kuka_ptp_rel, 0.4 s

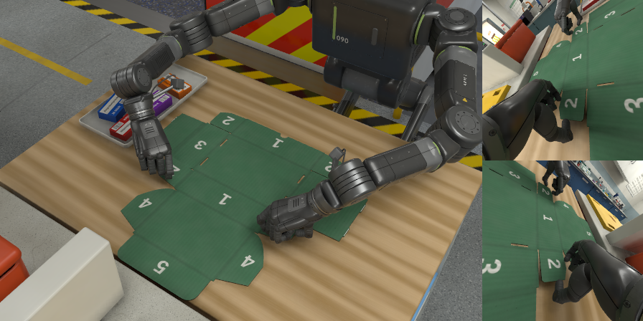R joints 85 30 -58 51 93 -71 -46, 684 -201 12, 4 5 -100, 51 86 6, 26, tips 15 17 109, 17 72 108, 6 44 74, -10 40 66, -21 39 60. L joints 88 25 -67 53 95 -66 -40, 685 131 12, 4 -5 -100, -50 87 -6, 26, tips 15 -17 109, 17 -73 107, 6 -44 74, -10 -40 66, -21 -39 60. Torso joints 190. Base. Camera 1329 466 953, -58 -40 -71, -56 83 0

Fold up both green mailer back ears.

R: PTP_REL {A1 3.71, A2 -1.12, A3 -3.28, A4 4.08, A5 -3.04, A6 2.34, A7 13.36}
R: GRIP(17.6)
R: SET_thumb({thumb_x 2.2, thumb_y 4.0, thumb_z -2.6})
L: PTP_REL {A1 3.47, A2 -2.21, A3 -1.60, A4 2.44, A5 -4.45, A6 1.32, A7 13.05}
L: GRIP(18.5)
L: SET_thumb({thumb_x 1.4, thumb_y -3.6, thumb_z -2.8})
